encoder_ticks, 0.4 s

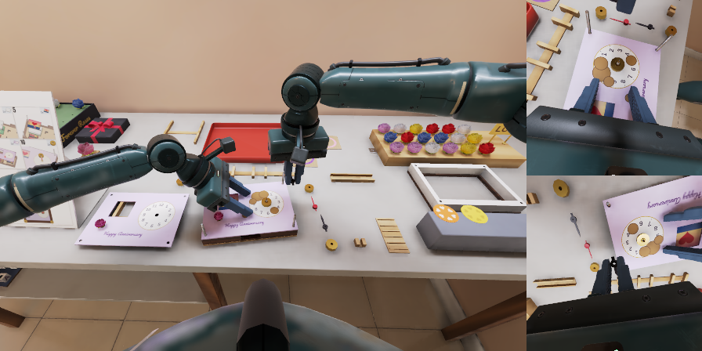R joints 100 23 -102 91 98 -82 60, 475 -67 98, 1 0 -100, -12 99 0, 11. L joints 67 43 -79 105 92 -52 -30, 451 41 44, 8 -65 -76, -99 -12 0, 49. Torso joints 325. Base. Head 0 44. Camera 110 0 457, 72 0 -69, 0 -100 0
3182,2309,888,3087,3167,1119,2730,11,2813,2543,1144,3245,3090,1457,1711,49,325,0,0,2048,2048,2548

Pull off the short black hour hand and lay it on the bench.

3173,2423,858,3077,3155,1135,2614,0,2807,2536,1133,3237,3077,1458,1713,49,324,0,0,2048,2048,2548
